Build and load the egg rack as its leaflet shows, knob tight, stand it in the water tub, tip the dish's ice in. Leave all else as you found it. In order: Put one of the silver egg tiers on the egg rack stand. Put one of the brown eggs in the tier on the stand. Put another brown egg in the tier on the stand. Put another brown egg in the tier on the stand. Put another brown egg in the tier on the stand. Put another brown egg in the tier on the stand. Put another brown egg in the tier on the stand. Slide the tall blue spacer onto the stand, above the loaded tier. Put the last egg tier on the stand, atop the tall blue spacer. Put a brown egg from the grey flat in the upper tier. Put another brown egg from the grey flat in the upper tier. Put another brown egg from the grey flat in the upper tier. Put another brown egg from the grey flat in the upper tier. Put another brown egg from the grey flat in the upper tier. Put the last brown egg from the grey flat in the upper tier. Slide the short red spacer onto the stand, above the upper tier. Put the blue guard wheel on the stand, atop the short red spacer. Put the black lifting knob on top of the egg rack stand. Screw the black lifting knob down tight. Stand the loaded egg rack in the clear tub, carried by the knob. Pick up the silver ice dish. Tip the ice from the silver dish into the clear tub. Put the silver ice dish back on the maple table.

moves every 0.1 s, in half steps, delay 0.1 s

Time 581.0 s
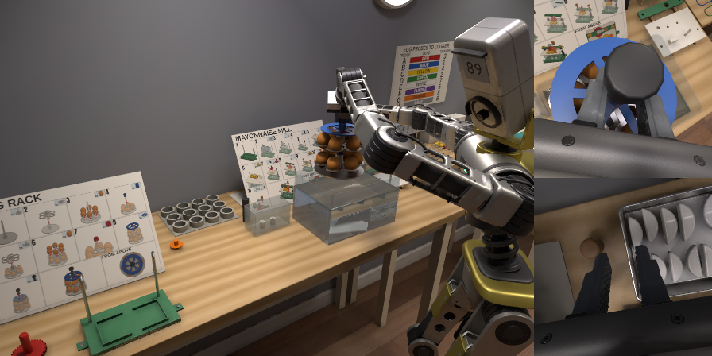C524 R579661677481594529584500554025e648607619 L560592563509571570599500487025e564578457

L498542499
R500498500 L496560499
L499564497
L503568497
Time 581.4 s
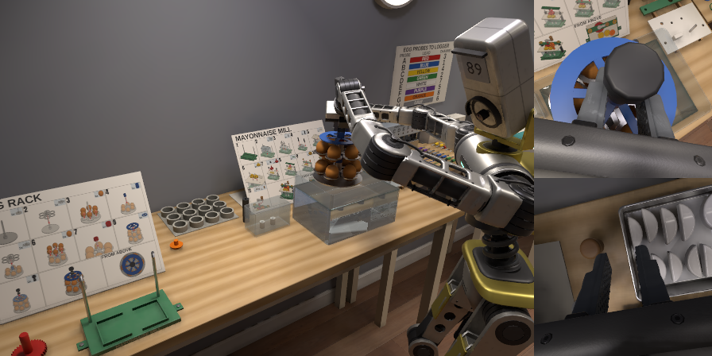C524 R578661677481594529584500554025e648607619 L559603563509570570599500487025e561584455

L503568497
L503566499
L501568496
L501570496
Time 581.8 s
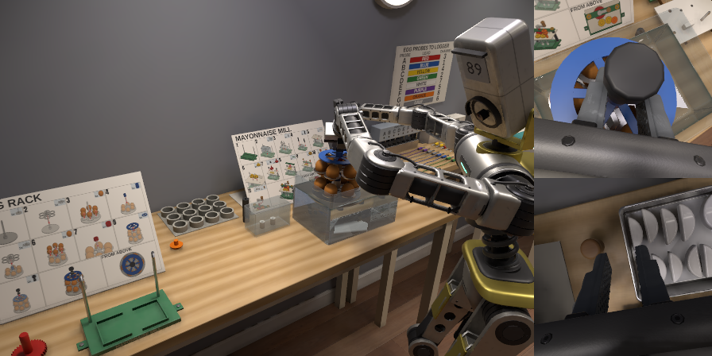C524 R578661677481594529584500554025e648607619 L559619563509570571599500487025e559592453

L501570496
L503570499498500499500
L503564499
L503548499
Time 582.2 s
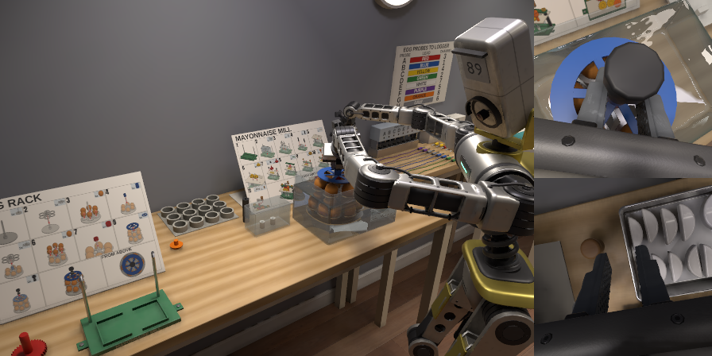C524 R579661677481594529584500554025e648607619 L559635563509571570599500487025e558600452

L501528498
L501518498
L501516498
L501510498
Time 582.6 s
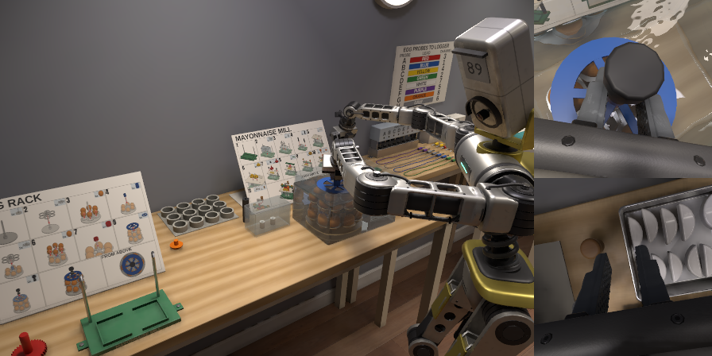C524 R579661677481594529584500554025e648607619 L559643563509571570599500487025e558603452

hold
hold
hold
L502504501498500499531
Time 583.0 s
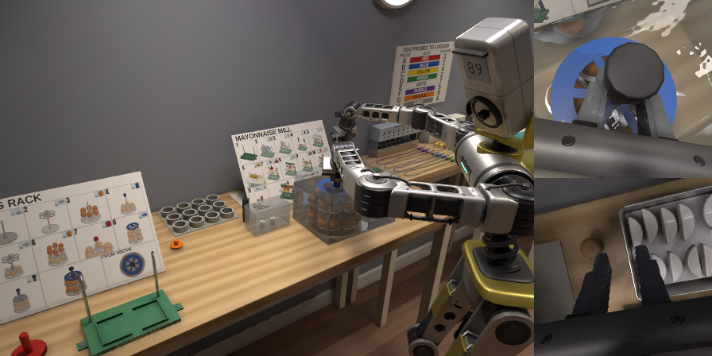C524 R579661677481594529584500554025e648607619 L559643563509570571599500487025e558603452

hold
hold
hold
hold
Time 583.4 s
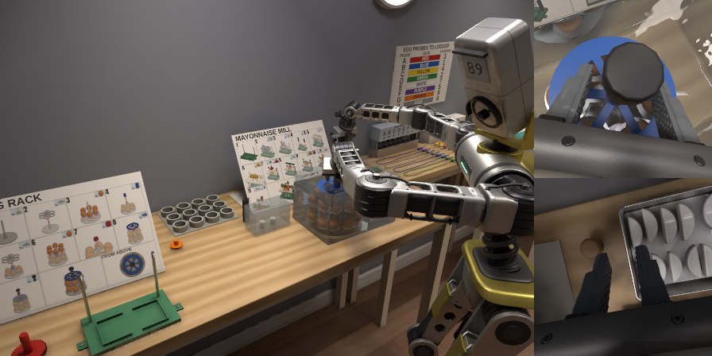C524 R579661677481594529584500554025e648607619 L559643563509570570599500487056e558603452

hold
hold
hold
L498502499
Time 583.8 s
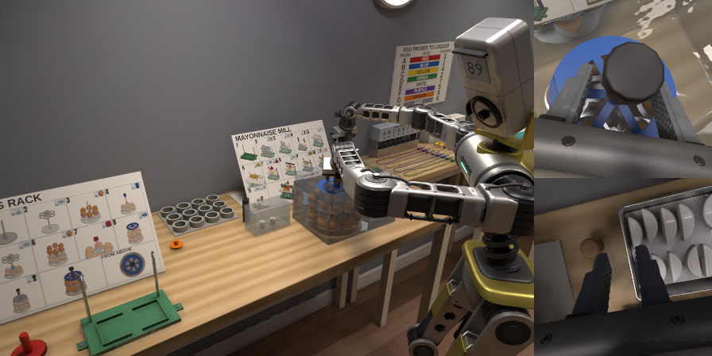C524 R579661677481594529584500554025e648607619 L559643563509571570599500487056e558603452

hold
hold
hold
R501480496 L499464496
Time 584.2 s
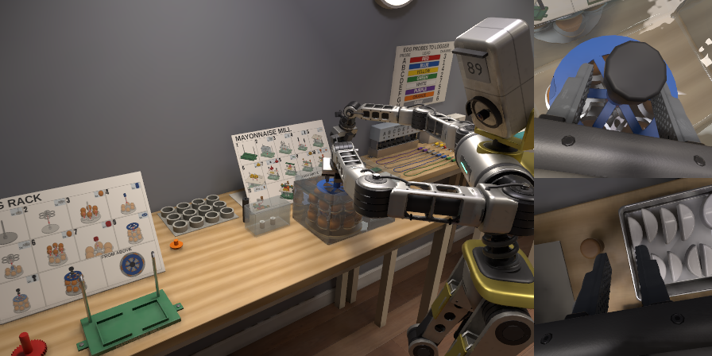C524 R579661677481594529584500554025e648607619 L559644563509571570599500487056e558604452

R504464495 L499428491e501454492
R504472495 L500420487e501452490
L499438489
L497466495
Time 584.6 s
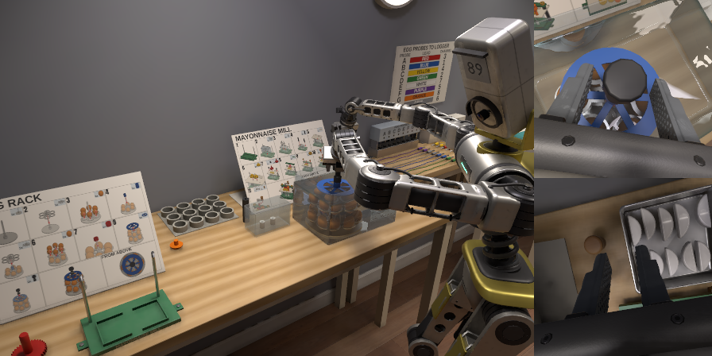C524 R579656676481594529584500554025e649605619 L559630561509571570599500487056e558595450

L498488499
hold
hold
hold
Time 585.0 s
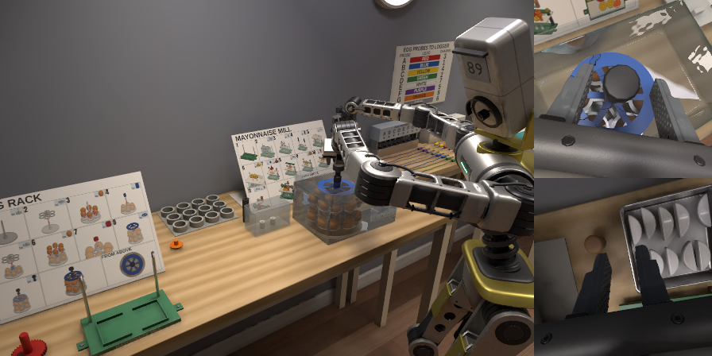C524 R579656676481594529584500554025e649605619 L559627561509571570599500487056e558595450

hold
R499502502
hold
hold
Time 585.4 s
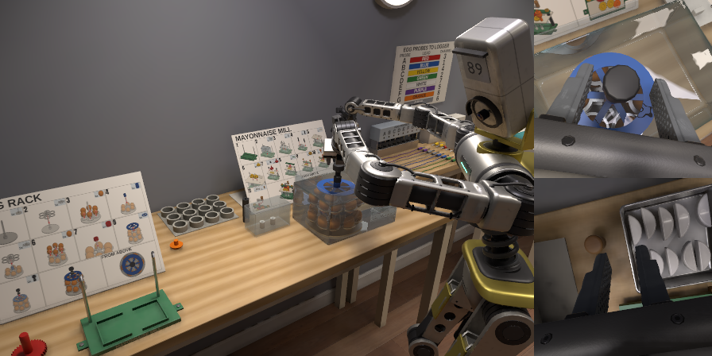C524 R579656676481594529584500554025e649605619 L559627561509571570599500487056e558595450

hold
R500528500
R499556502500502500500
R501570504
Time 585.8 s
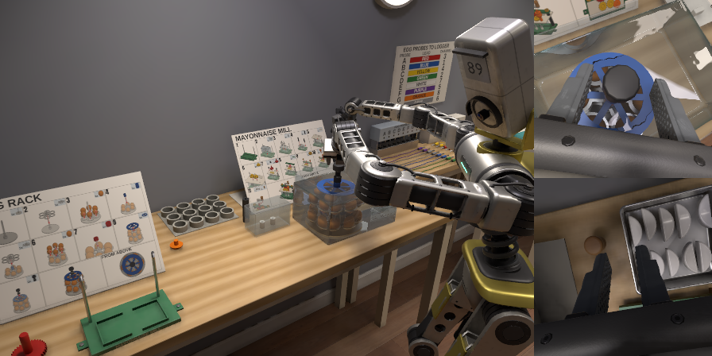C524 R579661676481594529584500554025e648607619 L559627561509571570599500487056e558595450

R499568504500502500500
R499560502
R500548500
R502534501
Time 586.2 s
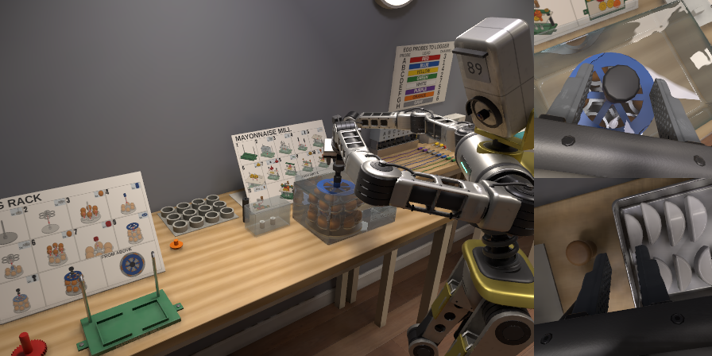C524 R579675677482594529585500553025e646611619 L559627561509571570599500487056e558595450

R500524500
R500512500
hold
hold
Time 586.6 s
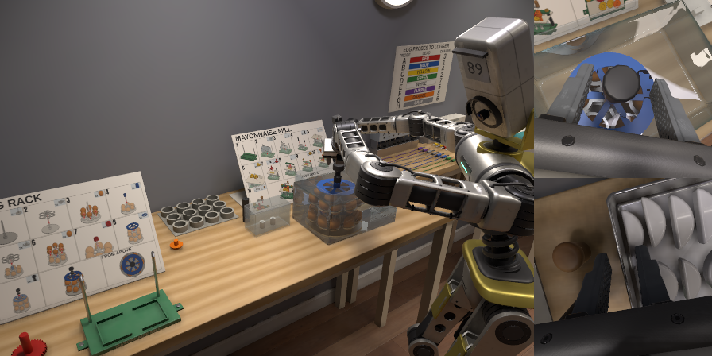C524 R579679677481594529585500553025e645612618 L559627561509571570599500487056e558595450

R500500500500500500475
R500500500
hold
hold
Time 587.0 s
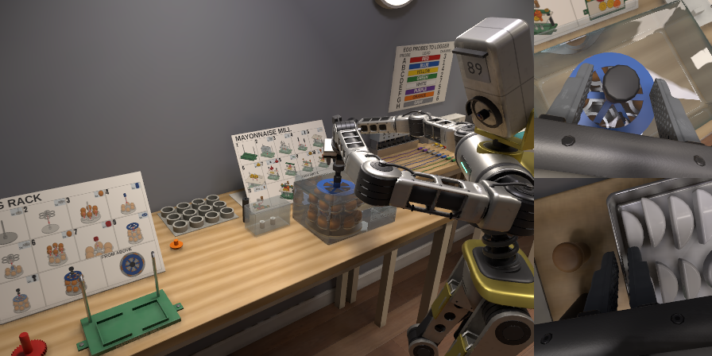C524 R579679677481594529585500553002e645612618 L559627561509571570599500487056e558595450

hold
hold
R500484500 L504500461502502501500
R500464500 L508500423
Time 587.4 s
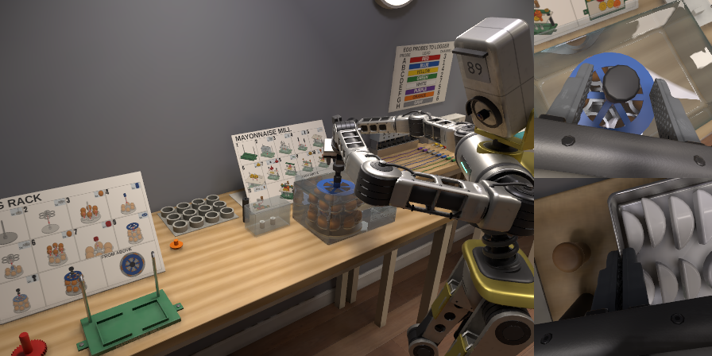C524 R579679677482594529585500553002e646612619 L559627560510571570599500487056e558595447

R501440496 L509498400504502499500
R501428490 L513498393504504499524
R501430471501498498500 L514500391503504499500
R502436448501496498500 L513500389503504499500
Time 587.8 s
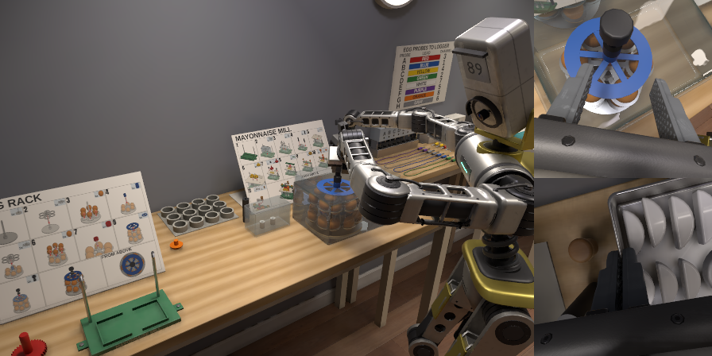C524 R579666675481594529585501553002e650607619 L561627538511568572599500485070e558597424

R503440432500494500500 L513500389504506499500
R504442423500494500500 L513500389504506499500
R505444420500492500500 L513500389503504499500e551518394
R505444420501492498500 L513500393503504499500e559512401
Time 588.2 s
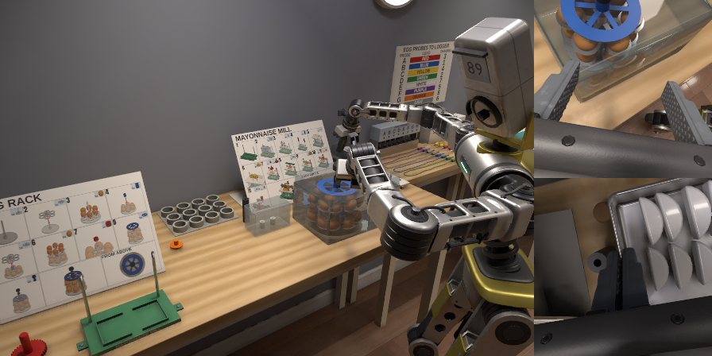C524 R580653660480594528582500557002e660605620 L564627514513566574598501482080e567601400

R505444420501492498500 L512500409503504499500e556514417
R503444419498492499500e509492499 L508502429503504499500e549510440
R503444419498492499500e509496499 L505502459
R503446419e501496498
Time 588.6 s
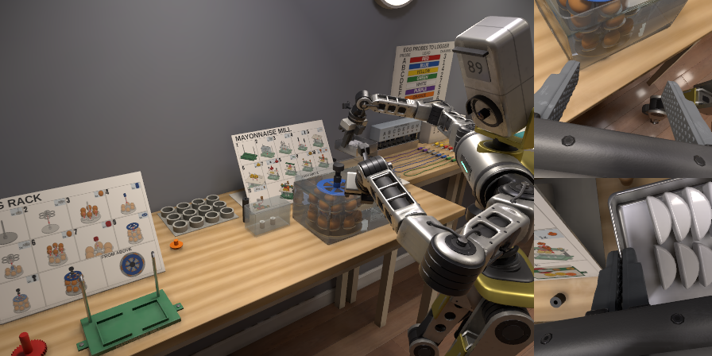C524 R581641643479594527579500561002e663603620 L566627496515564575598501480080e577603386

R503444419501494498500e494492500
R502446416501492498500e487490500
R498450413498490499500
R493456412498492499500
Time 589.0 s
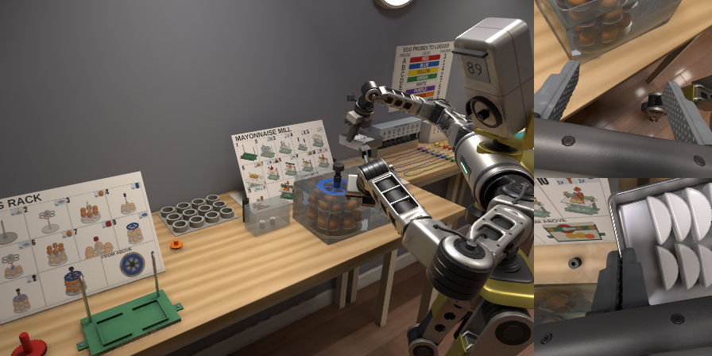C524 R582629625477594527576500565002e661601620 L566627496515564575598500480080e577603386

R487464410501492498500
R484470407501492498500
R480478405498492499500
R478484405498492499500
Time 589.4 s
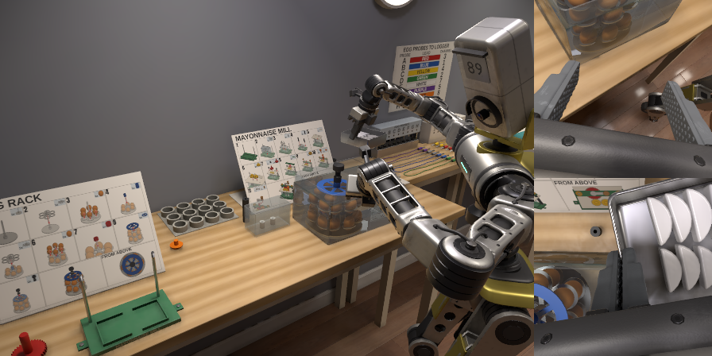C524 R579622605476594525572500569002e651599619 L566627496515564575598500480080e577603386

R476486406501492498500e434478489
R476488406501492498500e432474484
R476488406500492500500e437464480
R476490406500492500500e440450472
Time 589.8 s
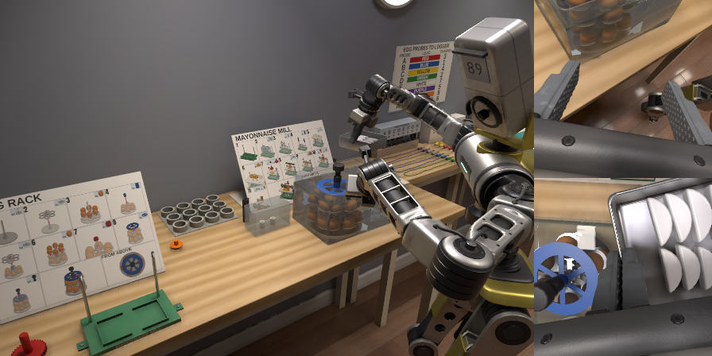C524 R574619585475594523568500573002e636593616 L566627496515564575598500480080e577603386

R476488406500492500500e440444466
R476488406500494500500e438448459
R475488408500494500500e436454452
R477488409501492498500e443448448
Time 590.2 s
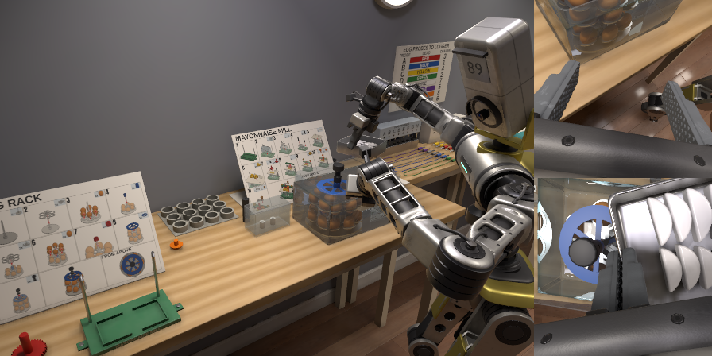C524 R568617564474594522564500576002e622582607 L566627496515564575598500480080e577603386

R480488420500492500500e453456451
R483490436e459474457
R491496463500498500500e474488475
hold
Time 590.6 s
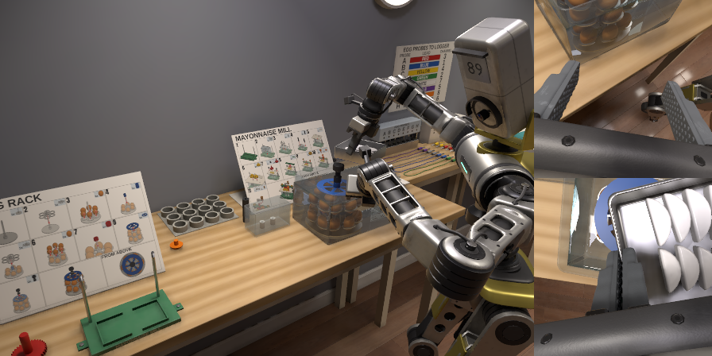C524 R564615548473594521561500579002e614575598 L566627496515564575598500480080e577603386

L500500500
hold
hold
hold
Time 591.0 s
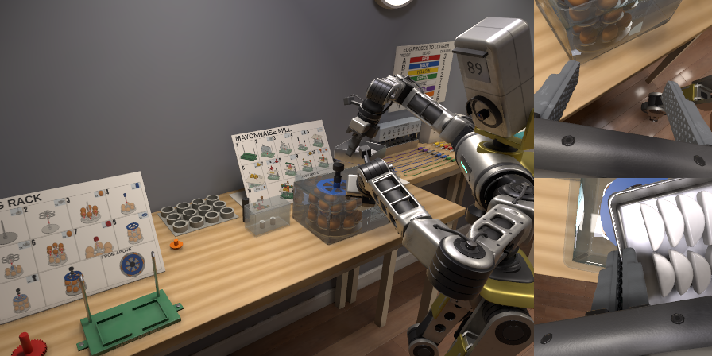C524 R564615548473594520561501579002e614575599 L566627496515564575598500480080e577603386

R501494503491500508500
R503488503477500518500
R504486506472500522500
R504486506472500522500
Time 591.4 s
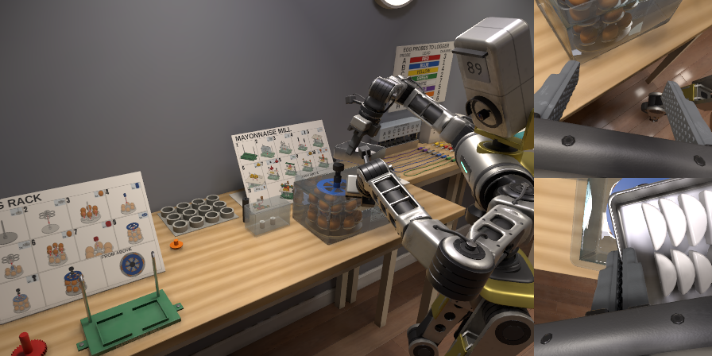C524 R564614548464593510560515578002e621578605 L566627496515564575598500480080e577603386

R503486503472500521500
R504488506472500521500
R508490509472500521500
R509492511472498521500
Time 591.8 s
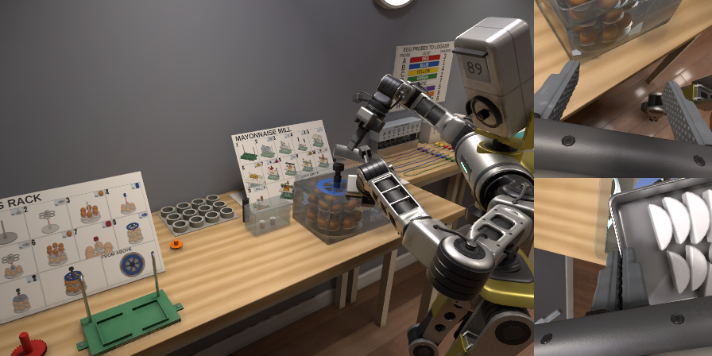C524 R565611549449586490556541572002e633586613 L566627496515564575598500480080e577603386

R510492514472498521500
R512492516472500522500
R513494517472500522500
R515498518470500520500
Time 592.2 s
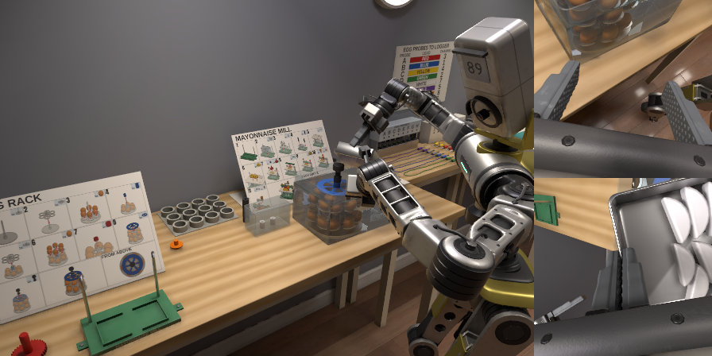C524 R567610552436572473546565561002e650595619 L566627496515564575598500480080e577603386

R515500519472500521500
R517504520472500521500
R520508523472500521500
R519510525472500522500
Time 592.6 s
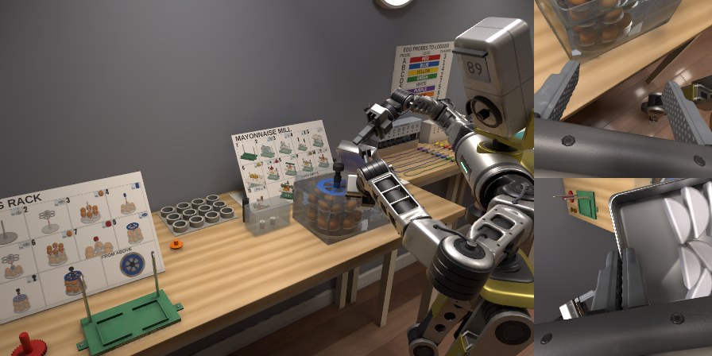C524 R571610557426553459534583545002e671602618 L566627496515564575598500480080e577603386

R522510524472498522500
R521508526472498522500e583522470
R521504528472500521500e568530471
R520500530472502521500
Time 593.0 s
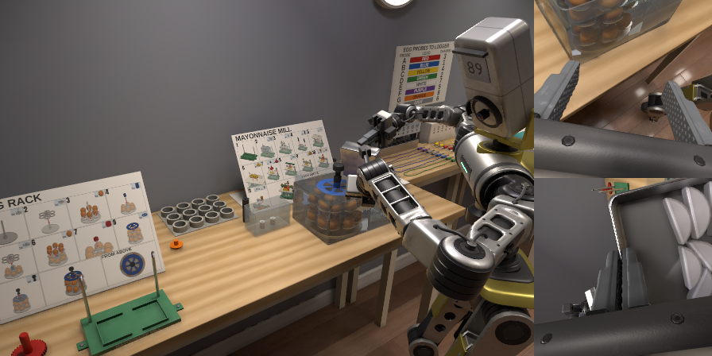C524 R576613562419529449519595525002e689607612 L566627496515564575598500480080e577603386

R520498530474502521500
R521498528475500519500
R518496523477498518500
R515496519482500515500
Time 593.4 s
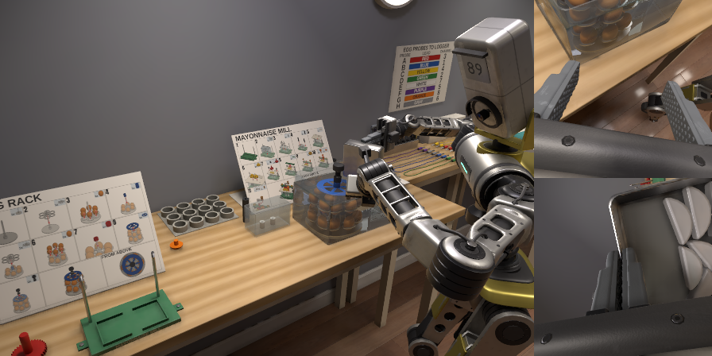C524 R580613569416507446505600505002e698620606 L566627496515564575598500480080e577603386

R513498517483500513500
R515498518483500513500
R515498518483500513500
R513500517483500513500
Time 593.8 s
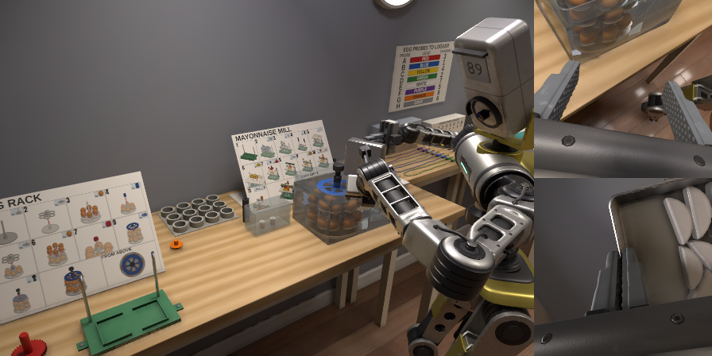C524 R583612573416491447494600492002e701631600 L566627496515564575598500480080e577603386

R513500517483498513500
R513502517483500513500
R513502517483500513500
R513502517484500512500
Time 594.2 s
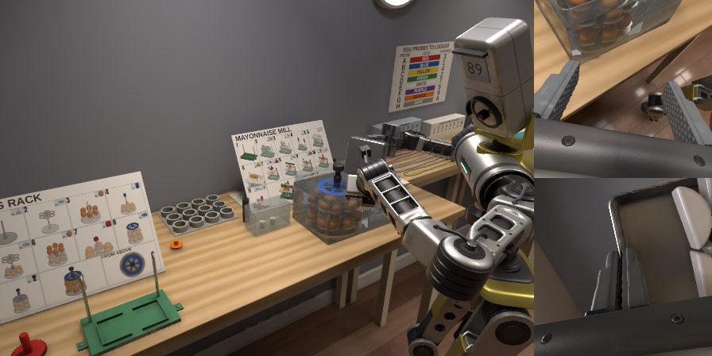C524 R586612576418476449484597480002e701641593 L566627496515564575598500480080e577603386

hold
R503500503497500503500
hold
hold
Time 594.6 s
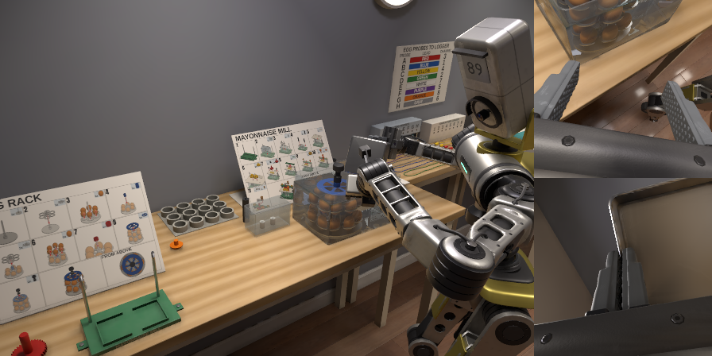C524 R588613578419469450480594474002e701643591 L566627496515564575598500480080e577603386

hold
hold
hold
hold
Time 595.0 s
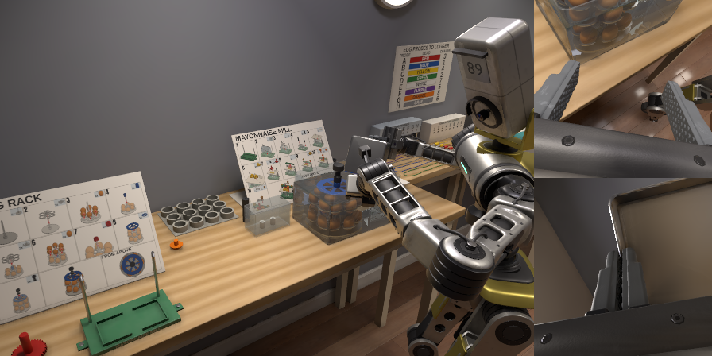C524 R588613578419469450480594474002e701643591 L566627496515564575598500480080e577603386

hold
hold
hold
hold
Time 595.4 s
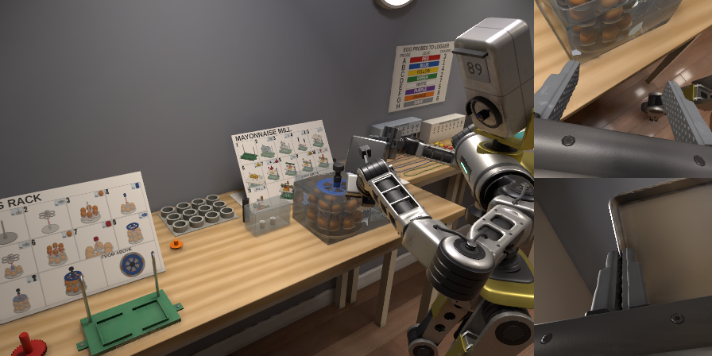C524 R588613578419469450480594474002e701643591 L566627496515564575598500480080e577603386

hold
hold
hold
hold
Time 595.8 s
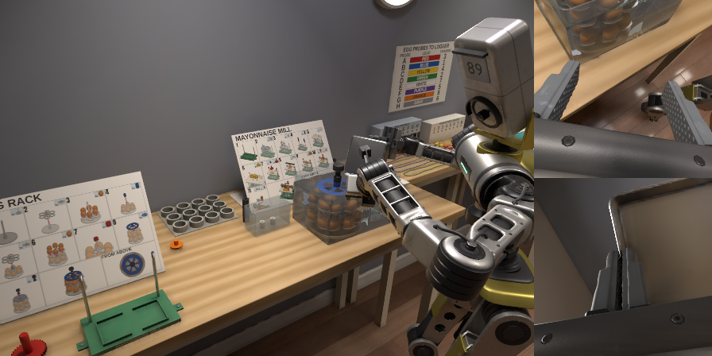C524 R588613578419469450480594474002e701643591 L566627496515564575598500480080e577603386

hold
hold
hold
hold
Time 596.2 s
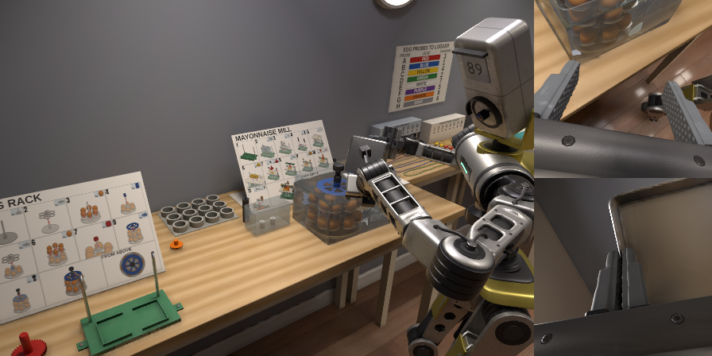C524 R588613578419469450480594474002e701643591 L566627496515564575598500480080e577603386

hold
hold
hold
hold
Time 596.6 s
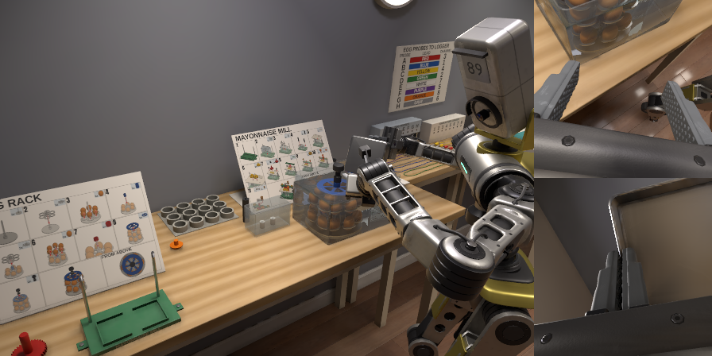C524 R588613578419469450480594474002e701643591 L566627496515564575598500480080e577603386

hold
hold
hold
hold
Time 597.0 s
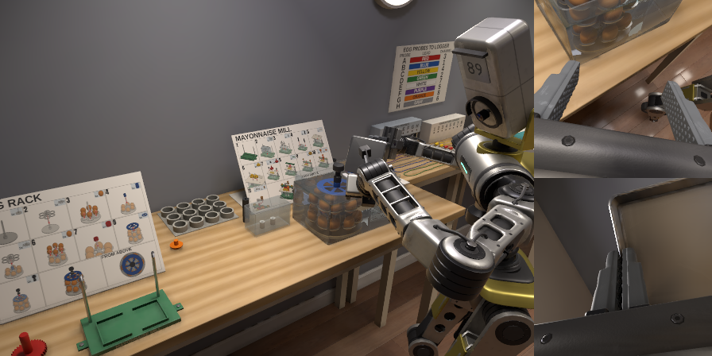C524 R588613578419469450480594474002e701643591 L566627496515564575598500480080e577603386

hold
hold
hold
hold
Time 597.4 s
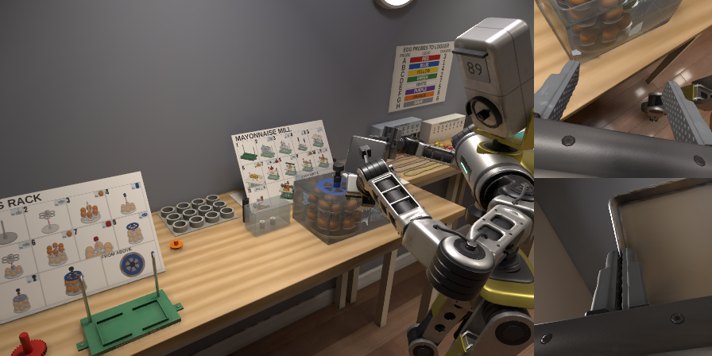C524 R588613578419469450480594474002e701643591 L566627496515564575598500480080e577603386

hold
hold
hold
hold
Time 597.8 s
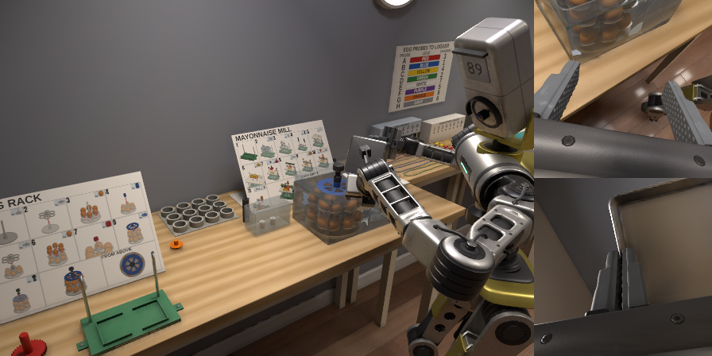C524 R588613578419469450480594474002e701643591 L566627496515564575598500480080e577603386

hold
hold
hold
hold
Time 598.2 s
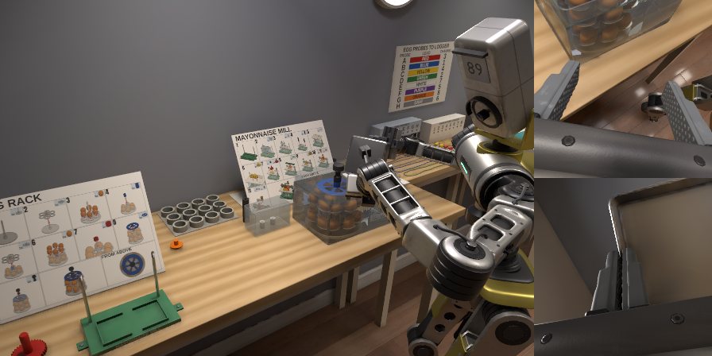C524 R588613578419469450480594474002e701643591 L566627496515564575598500480080e577603386

hold
hold
hold
hold
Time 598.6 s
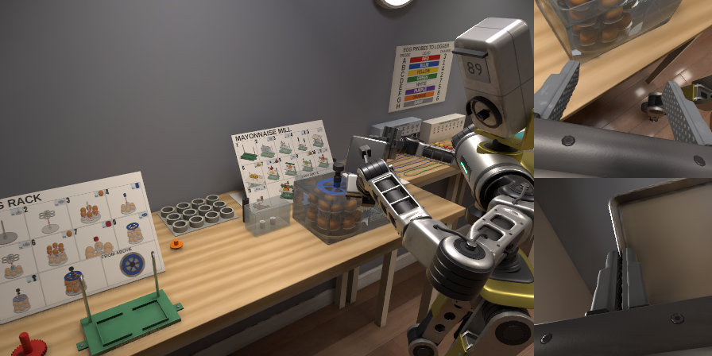C524 R588613578419469450480594474002e701643591 L566627496515564575598500480080e577603386

hold
hold
hold
R488496486512500489500
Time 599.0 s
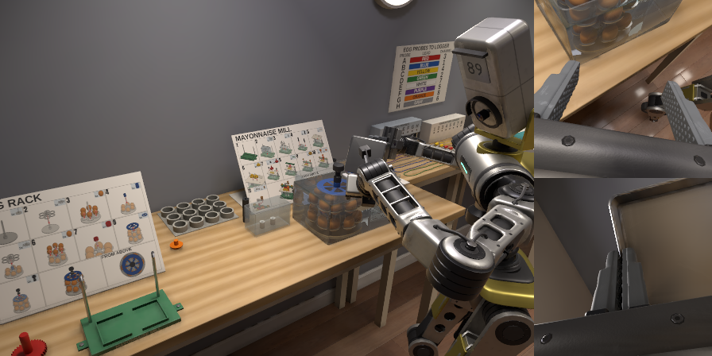C524 R588613578419469450480594474002e701643591 L566627496515564575598500480080e577603386

R478494472525500481500
R474494464531500476500
R475494467531500476500
R475494467528500478500
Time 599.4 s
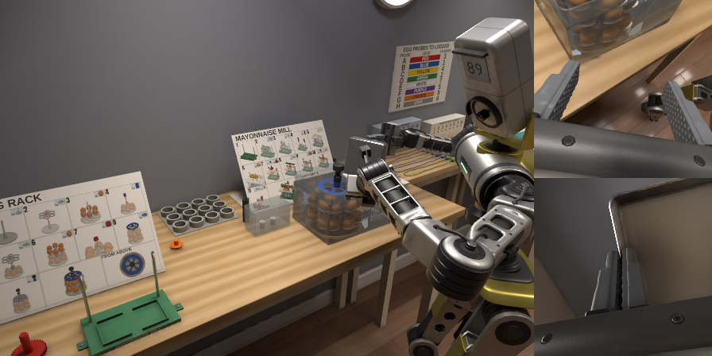C524 R583612573416491447494600493002e700625603 L566627496515564575598500480080e577603386

R474494469528500478500
R475494467530500478500
R477492465530500478500
R477490465528500478500
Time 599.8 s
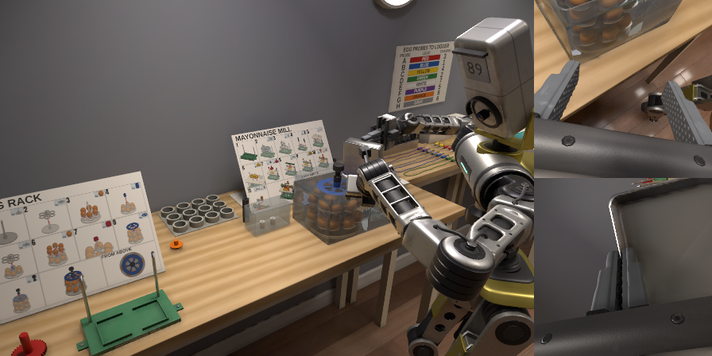C524 R578611565417518447511598516002e692606611 L566627496515564575598500480080e577603386

R478490470528500478500
R477488474530500478500
R478484478530502478500
R480486485528502478500
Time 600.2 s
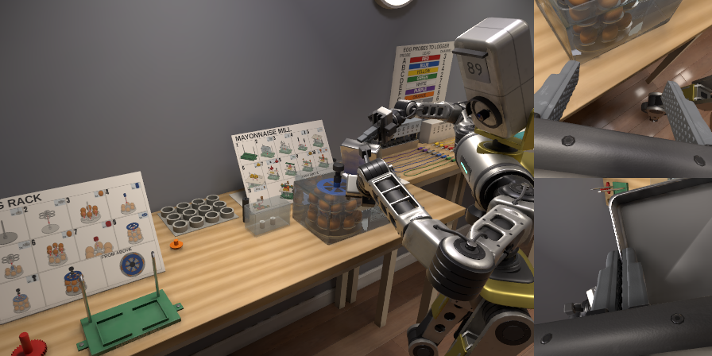C524 R573609559423544454528588538002e674602618 L566627496515564575598500480080e577603386

R486488498526502479500
R497494522522504484500
R510502547517504487500
R520510576513506485500
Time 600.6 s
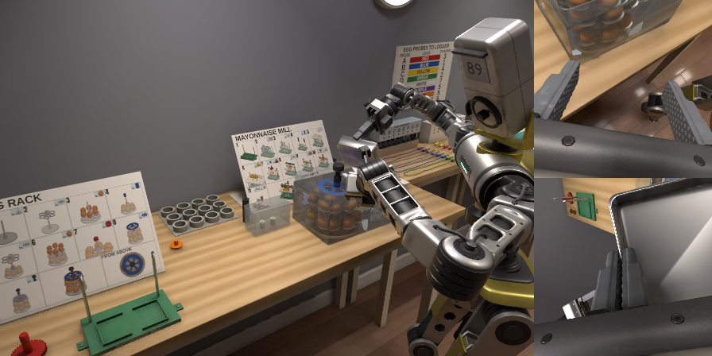C524 R571607561429562466541575552002e663602620 L566627496515564575598500480080e577603386

R525512598513508485500
R526514609513508485500
R528514610513508485500
R527516612513508485500
